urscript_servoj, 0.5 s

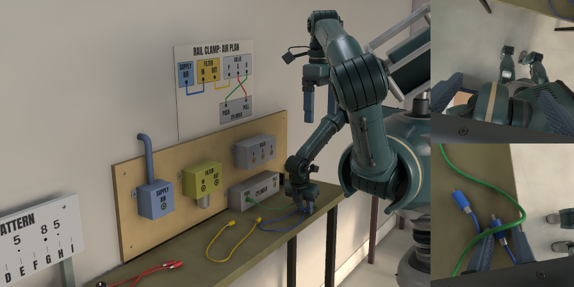R joints 98 18 -124 100 -94 81 -13, 425 -150 15, 3 -41 -91, -100 -7 -1, 26. L joints 10 137 47 115 -20 105 -127, 199 208 456, 0 0 -100, 0 -100 0, 110. Torso joints 438. Base. Camera -279 1177 677, 62 -74 -27, -77 -64 -3
servoj([1.7095, 0.3213, -2.1636, 1.7470, -1.6410, 1.4166, -0.2216]) # right
rq_move(196) # right
servoj([0.1802, 2.3871, 0.8157, 2.0011, -0.3501, 1.8322, -2.2221]) # left
rq_move(0) # left
set_torso([0.438])
set_base([0.000, 0.000, 0.0000])

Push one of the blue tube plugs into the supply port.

servoj([1.7080, 0.3184, -2.1617, 1.7318, -1.6387, 1.4173, -0.2337]) # right
rq_move(255) # right
